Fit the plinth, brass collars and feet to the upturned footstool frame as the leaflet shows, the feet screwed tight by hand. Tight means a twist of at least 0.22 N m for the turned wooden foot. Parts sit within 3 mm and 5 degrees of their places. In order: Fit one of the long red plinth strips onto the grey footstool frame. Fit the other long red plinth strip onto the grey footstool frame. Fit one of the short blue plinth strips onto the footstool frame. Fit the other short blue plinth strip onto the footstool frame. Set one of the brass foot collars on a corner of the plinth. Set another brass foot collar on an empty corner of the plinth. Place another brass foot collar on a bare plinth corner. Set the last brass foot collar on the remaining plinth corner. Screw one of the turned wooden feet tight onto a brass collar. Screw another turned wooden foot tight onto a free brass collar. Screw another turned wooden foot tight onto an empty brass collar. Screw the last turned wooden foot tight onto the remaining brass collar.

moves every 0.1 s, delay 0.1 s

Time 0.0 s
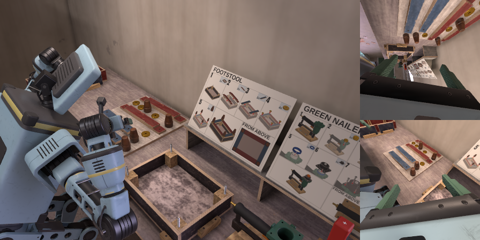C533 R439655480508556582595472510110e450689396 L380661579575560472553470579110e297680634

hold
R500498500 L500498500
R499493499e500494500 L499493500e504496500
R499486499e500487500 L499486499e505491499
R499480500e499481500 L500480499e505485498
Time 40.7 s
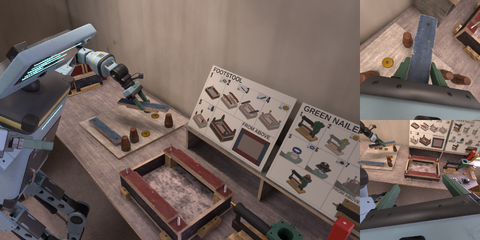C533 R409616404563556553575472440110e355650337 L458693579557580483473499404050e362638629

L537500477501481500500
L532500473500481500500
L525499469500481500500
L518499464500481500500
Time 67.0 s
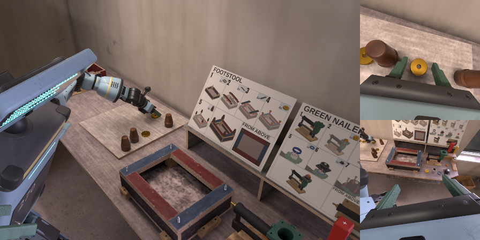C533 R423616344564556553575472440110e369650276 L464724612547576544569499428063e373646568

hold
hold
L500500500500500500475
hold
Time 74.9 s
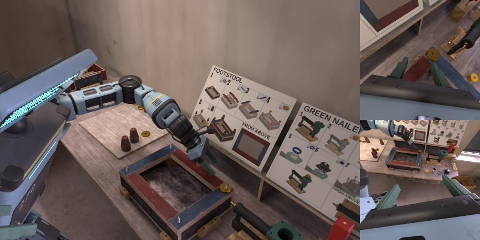C533 R423616344564556553575472440110e369650276 L528692467561578486477500403060e443640534

L466501545499490500500e467499538
L466502546500490501500e465502536
L467499546500490500500e464501532
L466501545500489499500e462502530
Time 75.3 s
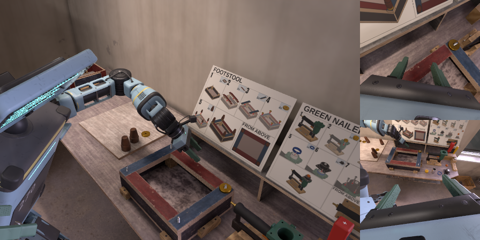C533 R423616344564556553575472440110e369650276 L514692486563577495492500400060e428640549

L466501545500489499500e460504527
L467501545500490500500e457504526
L468500546500490500500
L467503547500490500500
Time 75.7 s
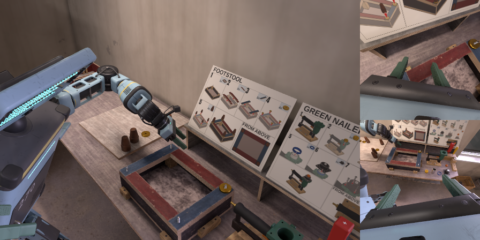C533 R423616344564556553575472440110e369650277 L500692506565576505507500400060e410641561

L468499547500490499500
L469500548500490500500
L470500548501490500500
L471500549501490500500e453505506
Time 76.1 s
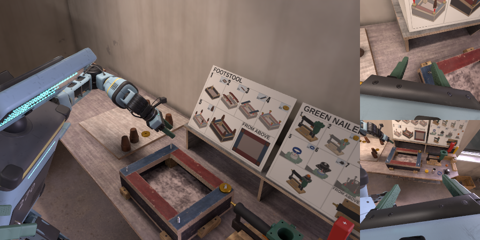C533 R423616344564556553575472440110e369650277 L486692527564576514522499403060e389643567

L472500550500489500500e454506503
L473500550500490499500e456506500
L475500550501490499500e458504500
L475500552501490499500e462505497
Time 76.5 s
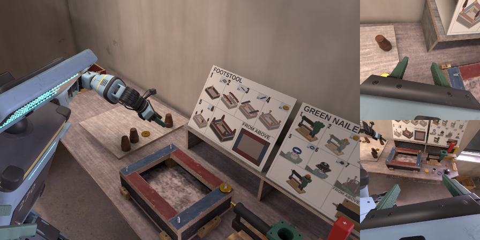C533 R423616344564556553575472440110e369650276 L475692548562575524537500407060e370645568

L476500552500490500500e466506496
L477500553500490500500
L478500552501490499500
L478500552501490499500
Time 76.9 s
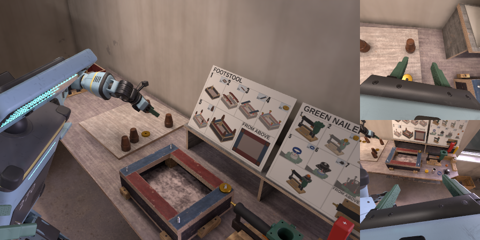C533 R423616344564556553575472440110e369650276 L465692571558574533550499413060e357647566

L478500552501490500500e481503495
L478500553501490500500
L478500553501490499500
L477499553501490499500
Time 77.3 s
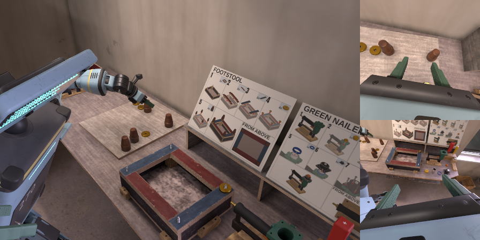C533 R423616344564556553575472440110e369650276 L456692593553574542562500422060e350647565

L477500552501490499500e494501498
L478500552501490500500e498504499
L478500551500490500500
L478502551500491499500
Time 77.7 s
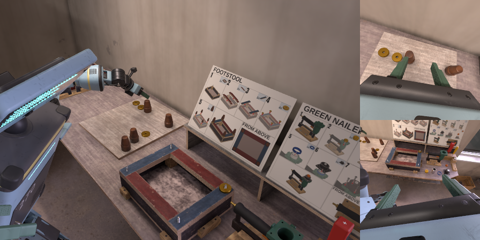C533 R423616344564556553575472440110e369650276 L447693616547573550573500432060e349647564

L477506551501491499500
L477514548501491500500e508504503
L479524543501491500500
L482532536501492500500
